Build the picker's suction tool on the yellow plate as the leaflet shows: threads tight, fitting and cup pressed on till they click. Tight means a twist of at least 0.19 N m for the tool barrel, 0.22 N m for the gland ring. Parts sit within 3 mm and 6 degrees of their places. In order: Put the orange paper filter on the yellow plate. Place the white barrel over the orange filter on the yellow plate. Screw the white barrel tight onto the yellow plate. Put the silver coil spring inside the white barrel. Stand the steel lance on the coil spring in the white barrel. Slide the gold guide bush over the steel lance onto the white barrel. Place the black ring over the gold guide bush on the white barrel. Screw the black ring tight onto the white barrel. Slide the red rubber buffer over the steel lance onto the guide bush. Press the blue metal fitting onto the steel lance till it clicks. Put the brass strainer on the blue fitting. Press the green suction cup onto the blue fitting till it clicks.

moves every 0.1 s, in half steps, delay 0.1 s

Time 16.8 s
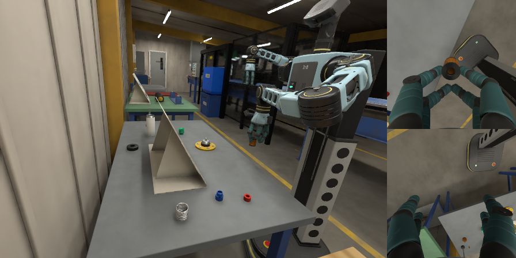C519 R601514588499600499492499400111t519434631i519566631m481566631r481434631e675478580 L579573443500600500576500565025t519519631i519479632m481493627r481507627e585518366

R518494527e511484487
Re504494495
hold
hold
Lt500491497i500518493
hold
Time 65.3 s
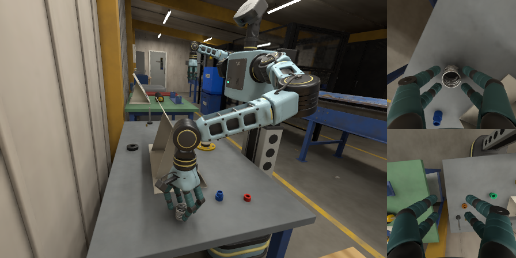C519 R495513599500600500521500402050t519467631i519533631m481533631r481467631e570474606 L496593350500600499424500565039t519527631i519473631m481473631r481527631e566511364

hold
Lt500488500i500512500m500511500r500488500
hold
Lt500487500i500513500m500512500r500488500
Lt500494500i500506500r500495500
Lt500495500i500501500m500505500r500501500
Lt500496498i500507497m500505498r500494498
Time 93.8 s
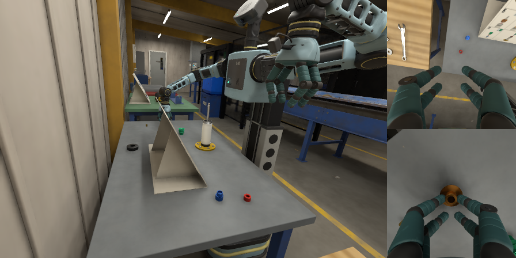C519 R450593559500600500598500481017t519483632i519517631m481513630r481487631e508505598 L556513356500600500457500590036t519526631i519474631m481474631r481526631e626477383

Rt500511496i500484494m500488495r500511495
hold
hold
R502478499m500495498
R505454497500498500500
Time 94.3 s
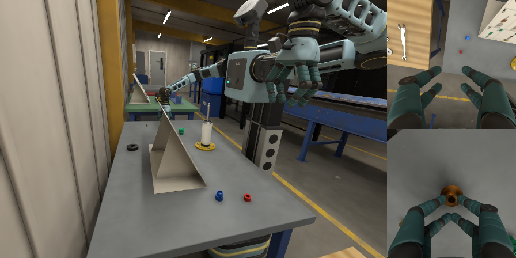C519 R450593559500600500598500481015t519485631i519516631m481506628r481493628e508505598 L556513356500600500457500590036t519526631i519474631m481474631r481526631e626477383

R516420483500490500500
R532398463500480500500
R557390436502472499500
R575392415502466499500e511470512
R590402401502464499500
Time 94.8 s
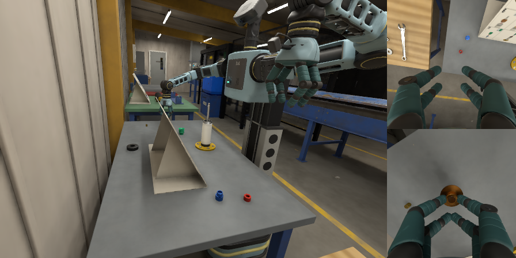C519 R456577553499600500600501491015t518485631i519516631m481506628r481493628e512500601 L556513357500600500457500590036t519526631i519474631m481474631r481526631e626477383

R596408394501464497500
R600412389501464497500
R602414388501464497500
R602416388501462497500
R604418387499462498500
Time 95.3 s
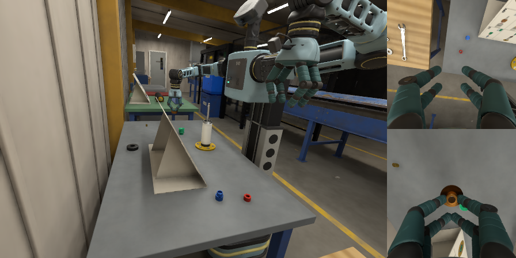C519 R474559531499600501599501515015t518485631i519516631m481506628r481493628e507498599 L556513356500600500457500590036t519526631i519474631m481474631r481526631e626477383

R602418388499462498500e426486432
R604418387499462498500i499484494
R604418387501462497500
R605418389502462499500
R605420389502464499500i499484494
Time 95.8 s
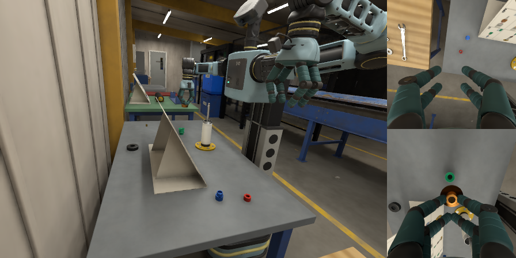C519 R493543509499600501592500540015t518485631i519516631m481506628r481493628e491495582 L556513356500600500457500590036t519526631i519474631m481474631r481526631e626477383

R605420386499464498500i499484494
R607424385499464498500i499484494
R607428385499462498500i499484494
R606438388499464498500i499484494
R601456395499466498500i499484494
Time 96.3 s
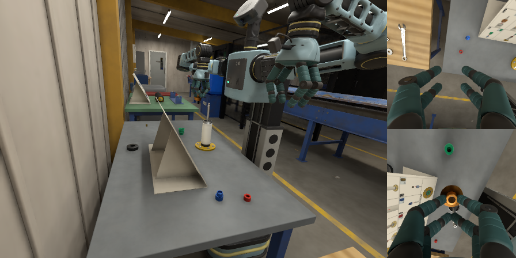C519 R513528486499600501579500561015t518485631i519516631m481506628r481493628e480486549 L556513356500600500457500590036t519526631i519474631m481474631r481526631e626477383

R576490422499472498500i499484494
R550520454499478498500i498484494
R526528480499486498500i498484493
Ri498484493
Ri498484493
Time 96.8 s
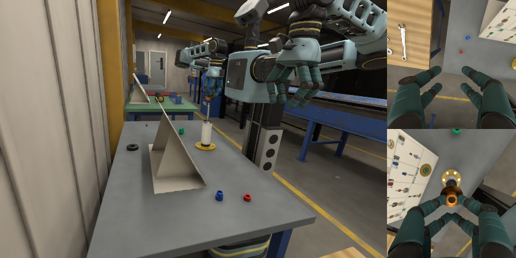C519 R524528473499600502568499573015t518485631i519516631m481506628r481493628e481485534 L556513356500600500457500590036t519526631i519474631m481474631r481526631e626477383

Ri498484494
Ri498484494
Ri498484494
R501500502i498484494
R499504503i498484493
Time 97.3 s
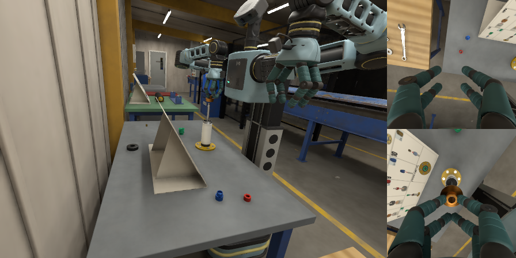C519 R525529473500600501568499574015t518485631i519516631m481506628r481493628e481485533 L556514356500600500457500590036t519526631i519474631m481474631r481526631e626477383

R499508503i498484493
R500510504i498484493
R502512504i498484494
R502512504500500500500i498484494
R501512502i498484494
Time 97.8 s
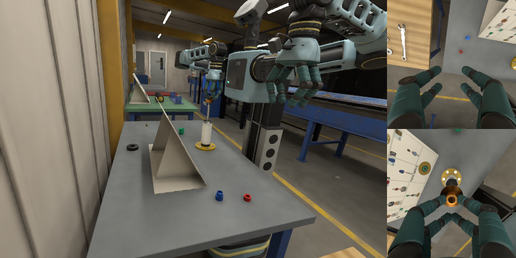C519 R524531473500600501568499574015t518485631i519516631m481506628r481493628e480486534 L556513356500600500457500590036t519526631i519474631m481474631r481526631e626477383

R501512502i498484493
R501512502i498483493
R502512504i498483493
R502512504i497484493
R502510504i497484493
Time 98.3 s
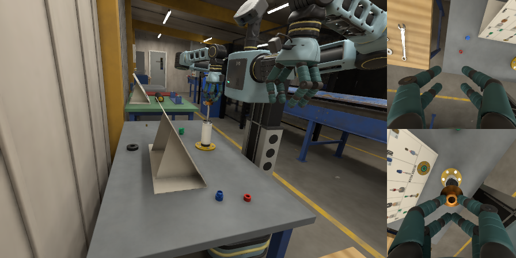C519 R524533473500600501568499574015t518485631i519516631m481506628r481493628e480488534 L556513356500600500457500590036t519526631i519474631m481474631r481526631e626477383

R502510504i497484493
Ri497484494
R501504502i497484494
Ri497484494
Ri497484493
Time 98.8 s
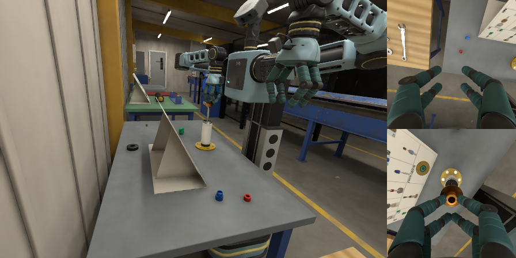C519 R524535473500600501568499574015t518485631i519516631m481506628r481493628e480488534 L556513356500600500457500590036t519526631i519474631m481474631r481526631e626477383

Ri497483493
Ri497483493
Ri497484493
Ri497484493
R502498504i497484493
Ri497484493
Rt501509497i497484493
R502498504i497484493
Ri497484493
Ri497484494
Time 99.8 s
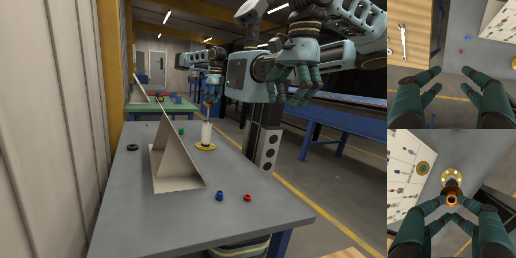C519 R524535473500600501568499574015t519485631i519516631m481506628r481493628e480488534 L556513356500600500457500590036t519526631i519474631m481474631r481526631e626477383

Ri497484494
Ri497484494
R502506504i497484494
R502520504i497484493
R502540504i497484493
R501564502i497484493
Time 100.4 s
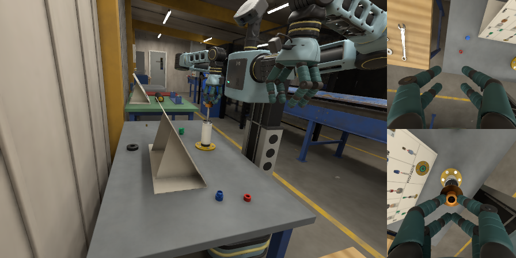C519 R524537473500600501568499574015t520485631i519516631m481506628r481493628e480490534 L556513356500600500457500590036t519526631i519474631m481474631r481526631e626477383

R501580502i497484494
R502590504i497484494
R502584504i497484494
R502570504i497484493
R502548504i497484493
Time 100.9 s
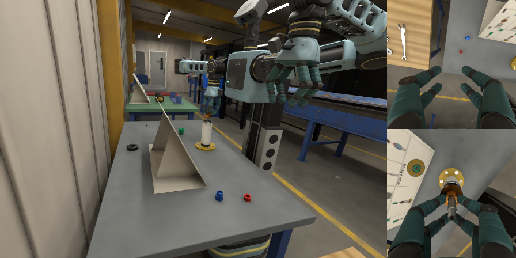C519 R524553473500600502568499574015t520485631i519516631m481506628r481493628e480497535 L556513356500600500457500590036t519526631i519474631m481474631r481526631e626477383

R502526504i497484493
Ri497483493
Ri497484493
Ri497484493
Ri497484493
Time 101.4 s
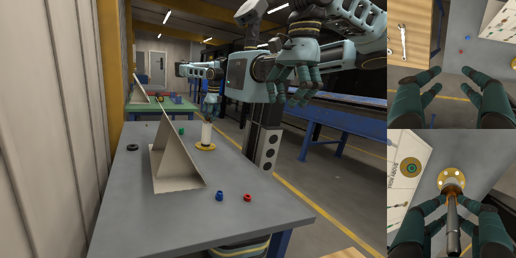C519 R525558473500600501568499574015t520485631i519516631m481506628r481493628e480499535 L556513356500600500457500590036t519526631i519474631m481474631r481526631e626477383

Ri497484494
R501500502t500505498i499492497m500497499r500503499
Rt500501500i500501500m500501500r500501500
Rt500498500i500502500m500502500r500498500
Rt500495500i500504500m500504500r500496500
Rt500489499i500510499m500513501r500487501
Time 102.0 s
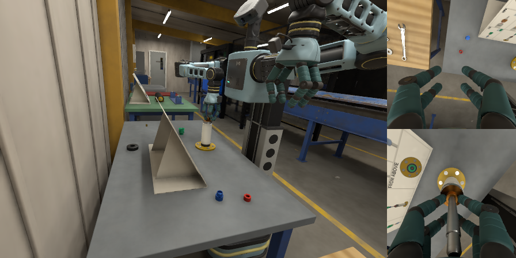C519 R524558473500600501568499574020t520483631i519519631m481508628r481492628e480499535 L556513356500600500457500590036t519526631i519474631m481474631r481526631e626477383

Rt499478500i500522500m500527503r500474503
Rt499480500i500519500m500528503r500473503
Rr500479502
Rm500512500r500488500
Rt500499500
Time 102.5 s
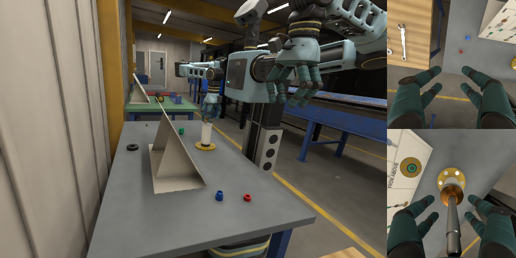C519 R524558473500600501568499574062t519460631i519539631m481536631r481464631e480499535 L556513356500600500457500590036t519526631i519474631m481474631r481526631e626477383

Rr500497500
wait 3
R502488504
R502470504
R501438502
R501402502
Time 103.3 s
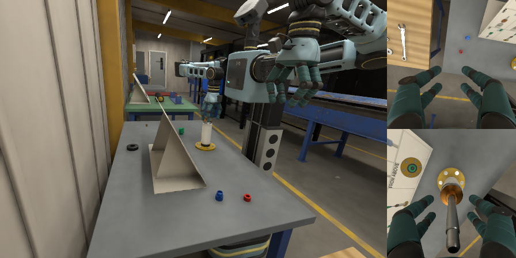C519 R524555473500600501568499574062t519461631i519539631m481539631r481461631e480497535 L556513356500600500457500590036t519526631i519474631m481474631r481526631e626477383

R494376505500496500500
R484364513500492500500
R457390529500484500500
R419444549502478499500
R388498563502474499500
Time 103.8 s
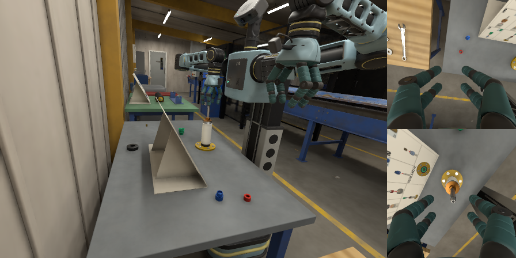C519 R520533475500600501564500577063t519461631i519539631m481539631r481461631e480488541 L556514356499600500457500590036t519526631i519474631m481474631r481526631e626477383

R370536570500472500500
R364556573500472500500
R363566571500472500500
R364572569501472502500
R365576566501470502500
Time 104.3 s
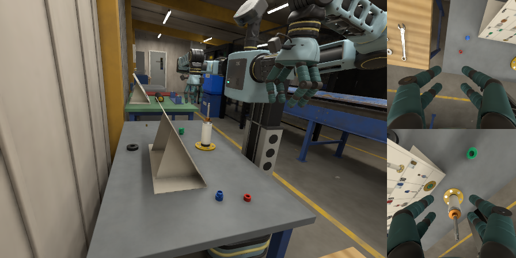C519 R495540488501600500548499588062t519461631i519539631m481539631r481461631e483495564 L556513356499600500457500590036t519526631i519474631m481474631r481526631e626477383

R363580562501470502500
R361580559499470503500
R361584550499472503500e513520525
R361586536500472504500e503520501
R361590519500472504500e492524472
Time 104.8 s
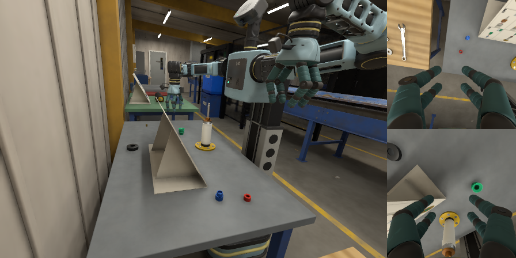C519 R468556498502600500530499595063t519461631i519539631m481539631r481461631e486500572 L556513356499600500457500590036t519526631i519474631m481474631r481526631e626477383

R364592499500470504500e483526446
R368592481499470503500e480532423
R375590468497472504500
R392580466498476505500
R414564470498480505500
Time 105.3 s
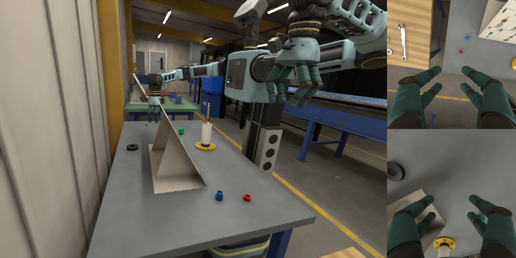C519 R442573496502600500511500599063t519461631i519540631m481539631r481461631e482507557 L556513356500600500457500590036t519526631i519474631m481474631r481526631e626477384

R444544480498486505500
R469524489
R487512498500496504500
hold
R499502503
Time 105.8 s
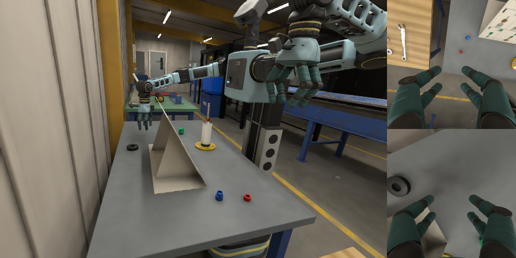C519 R433580492501600500504500600063t519461631i519540631m481539631r481461631e482509549 L556513356499600500457500590036t519526631i519474631m481474631r481526631e626477384

hold
hold
B501499505
B506498518
B511496536
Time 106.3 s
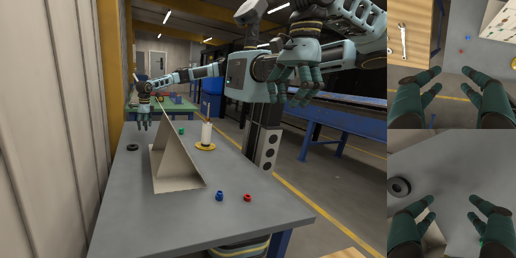C519 R432580489500600500501500600063t519461631i519540631m481539631r481461631e479509547 L559513356499600500455500589036t519526631i519474631m481474631r481526631e627477385

B516494551
B518493558
B518494556
B515495548
L506498503500500500500 B510496533
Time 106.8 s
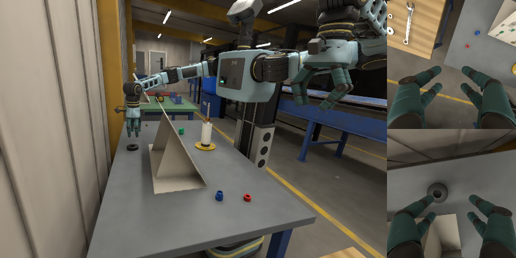C519 R425581460500600500482500598063t519461631i519539631m481539631r481461631e461509526 L575514355500600500439500579036t519526631i519474631m481474631r481526631e638477397

B504498515
hold
hold
L499498503
hold
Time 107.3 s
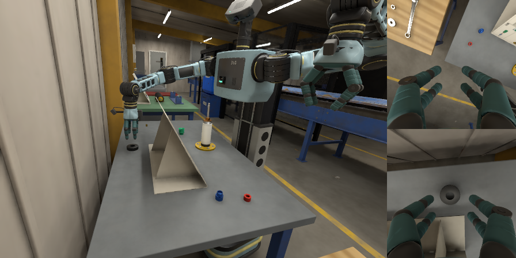C519 R425580457500600500479500598063t519461631i519540631m481539631r481461631e459509524 L579513355500600500437500577036t519526631i519474631m481474631r481526631e639477399

hold
hold
hold
R503514501500498500500
R504532498500496500500
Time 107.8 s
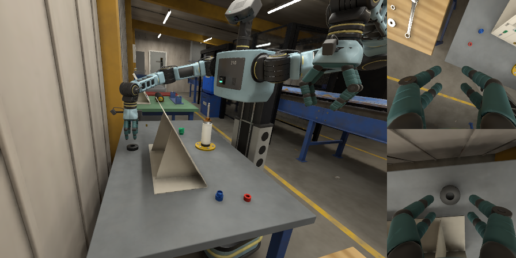C519 R425581457500600500479500598063t519461631i519540631m481539631r481461631e459509523 L578513355500600500437500577036t519526631i519474631m481474631r481526631e639477398

R505546497500494500500
R504548498498492501500
R503536501
hold
R501508502
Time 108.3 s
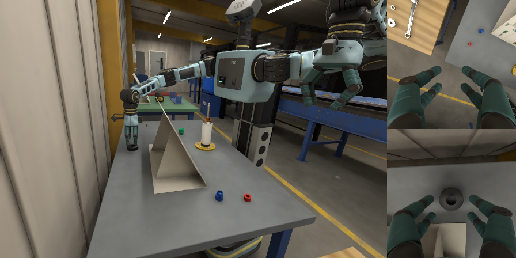C519 R425589456500600500475500597063t519461631i519539631m481539631r481461631e460513521 L578513355500600500437500577036t519526631i519474631m481474631r481526631e639477398

R501502502500500500500
hold
hold
R502512504
R502526504
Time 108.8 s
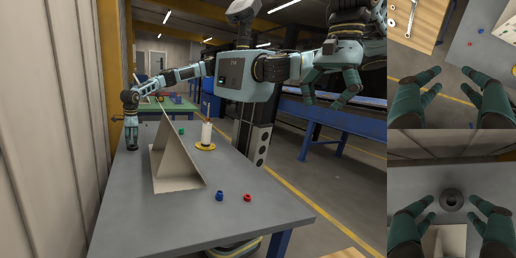C519 R425590456500600500475500597063t519461631i519540631m481539631r481461631e461513521 L578513355500600500437500577036t519526631i519474631m481474631r481526631e639477398

R502538504
R502538504
R501528502
hold
hold
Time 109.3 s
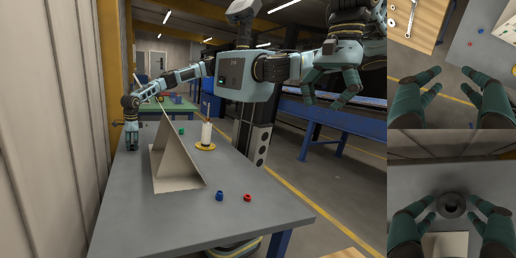C519 R425596456500600500475500597063t519461631i519540631m481539631r481461631e462516519 L578513355500600500437500577036t519526631i519474631m481474631r481526631e639477398

hold
hold
Rt500506500i500494500m500494500r500506500
Rt500512500i500488500m500488500r500512500
Rt500512500i500488500m500488500r500512500
Rt500512500i500488500m500488500r500512500
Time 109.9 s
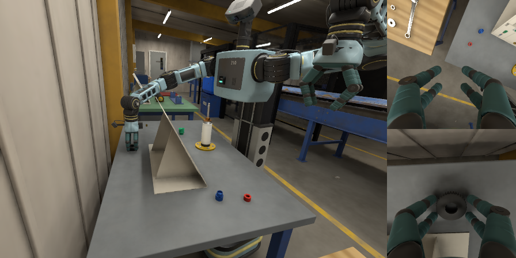C519 R425596456500600500475500597045t519470631i519531631m481531631r481469631e462516519 L578513355500600500437500577036t519526631i519474631m481474631r481526631e639477398

Rt500506500i500495500m500496500r500512500
Rt500504499i500493499m500494499r500506499
Rt500510496i500482495m500483495r500515495
Rt500517494i500472491m500472491r500524491
Rt500518494i500471490m500472490r500526490
Rm500474491r500525491
hold
Rt499516496
